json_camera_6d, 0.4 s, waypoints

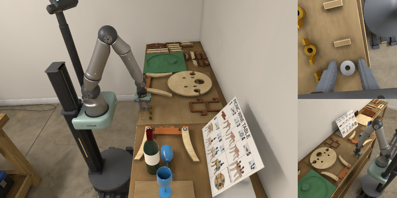R -36 66 1385, 7 78 62, -98 -4 17, 36. Base. Camera 929, -8 -78 -62
{"arm": {"position": [-0.036, 0.066, 1.385], "rotation": [-0.157, 0.622, -0.767, -0.985, -0.040, 0.168], "gripper": 0.036}, "base": [0.000, 0.000, 0.000]}

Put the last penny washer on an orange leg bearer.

{"arm": {"position": [-0.036, 0.067, 1.386], "rotation": [-0.154, 0.622, -0.768, -0.985, -0.039, 0.167], "gripper": 0.032}, "base": [0.000, 0.000, 0.000]}
